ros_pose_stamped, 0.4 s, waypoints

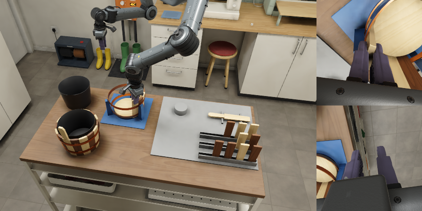R 320 -260 280, 0 0 -100, -72 -70 0, 25. L 400 173 167, -1 -10 -99, -10 -99 10, 10. Base. Camera 996 1061 1155, -47 -55 -69, -76 65 1
right_pose: {position: {x: 0.3201, y: -0.2601, z: 0.2798}, orientation: {x: 0.921, y: -0.389, z: 0.000, w: 0.001}}
right_gripper: {position: 0.0254}
left_pose: {position: {x: 0.3998, y: 0.1726, z: 0.1668}, orientation: {x: 0.998, y: -0.048, z: -0.004, w: 0.051}}
left_gripper: {position: 0.0100}
base: {forward: 0.0000, left: 0.0000, turn_left: 0.000}

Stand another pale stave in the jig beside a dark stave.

right_pose: {position: {x: 0.3200, y: -0.2600, z: 0.2798}, orientation: {x: 0.921, y: -0.389, z: 0.000, w: 0.001}}
left_pose: {position: {x: 0.3997, y: 0.1711, z: 0.1479}, orientation: {x: 0.998, y: -0.048, z: -0.003, w: 0.051}}
left_gripper: {position: 0.0074}
base: {forward: 0.0000, left: 0.0002, turn_left: 0.000}
